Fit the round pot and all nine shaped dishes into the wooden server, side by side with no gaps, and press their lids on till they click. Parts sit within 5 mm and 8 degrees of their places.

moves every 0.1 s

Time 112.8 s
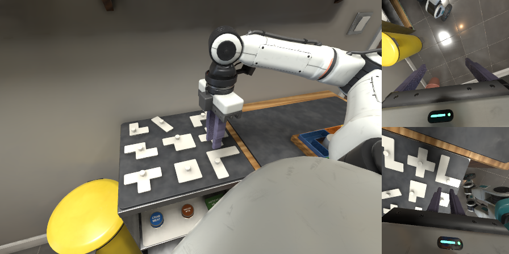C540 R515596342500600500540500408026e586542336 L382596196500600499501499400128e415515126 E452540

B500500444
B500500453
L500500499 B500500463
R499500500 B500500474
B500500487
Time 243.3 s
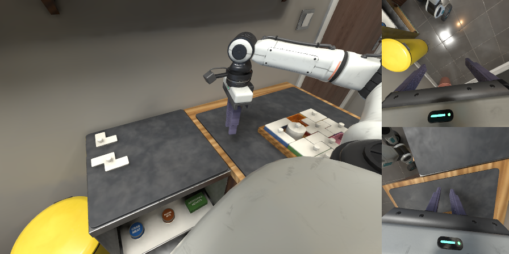C540 R530604367504600502487499599029e596542328 L382596195500600500501500400128e413516128 E452540

R446500503500487501500
R446500501500487501500
R446500500500487501500
R447500498500487501500
R447500496500487501500
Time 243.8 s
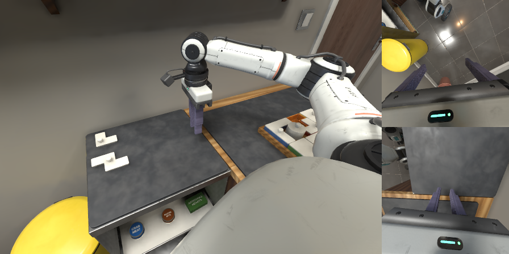C540 R500604366502600502463499593029e572547343 L382596195500600500501500400128e413516128 E452540

R446500494500487501500
R447499492500487501500
R447500490500488501500e453500508
R448500488500488501500
R448500486500487501500
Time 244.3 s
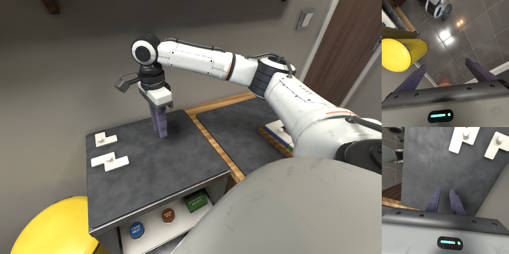C540 R470604361501600501441500581029e545549349 L382596195500600500501500400128e413516128 E452540

R449500484500487501500
R449500483500487501500
R450501481500488501500
R451504479500488501500
R453509478500488501500
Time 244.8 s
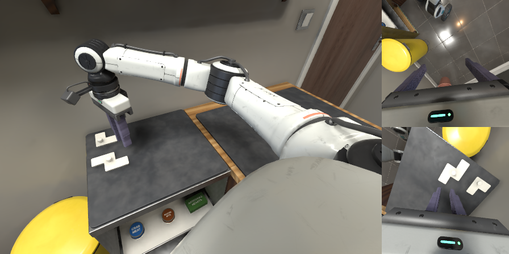C540 R442605350501600500423500564029e519550345 L382596195500600500501500400128e413516128 E452540

R458514478500489501500e463501485
R471516484500492501500
R485514492500496501500
R494509497500498501500
hold
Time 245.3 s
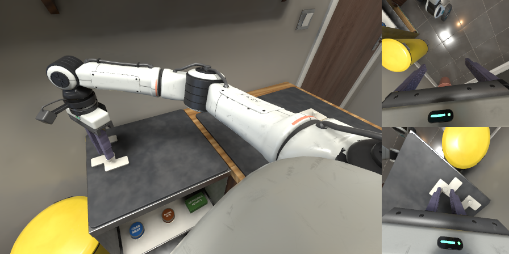C540 R431611344500600500417500556029e506551339 L382595195500600500501500400128e413516128 E452540

hold
hold
R501505501
R501511501
R500515500
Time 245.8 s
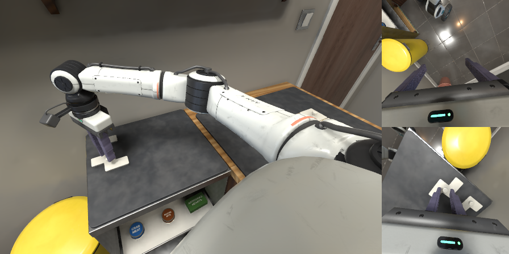C540 R432615344500600500417500556029e506553339 L382596195500600500501500400128e413516128 E452540

R500516500
R500513500
R500507500
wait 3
R500500500500500500471
hold
hold
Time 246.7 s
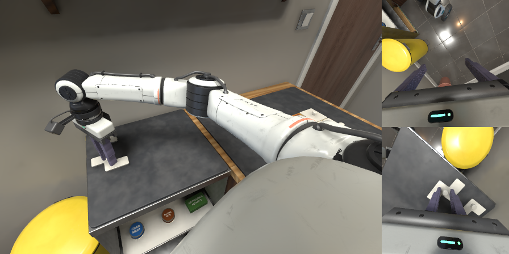C540 R431619344500600500417500556029e507555339 L382596195500600500501500400128e413516128 E452540

hold
hold
hold
hold
hold
R501489501
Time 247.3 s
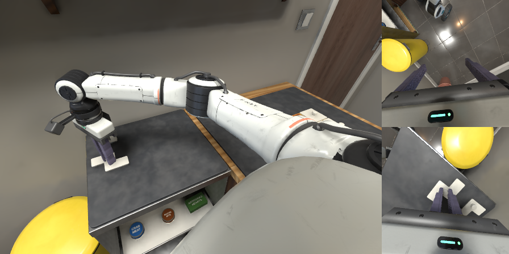C540 R432619344500600500417500556017e507555339 L382596195500600500501500400128e413516128 E452540

R503476501
R512464503
R523458506e518481511
R534463509e529483514
R543473511e539489515
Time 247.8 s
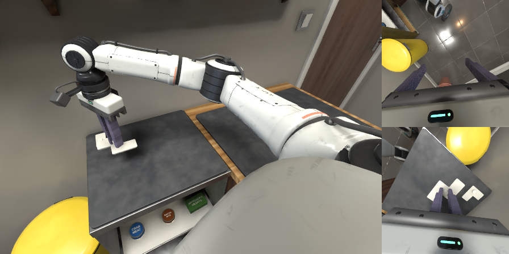C540 R444600348499600501417499556017e515548344 L382596195500600500501500400128e413516128 E452540

R549486512
R552494512
R553499512
R553500512500501499500
R554501510
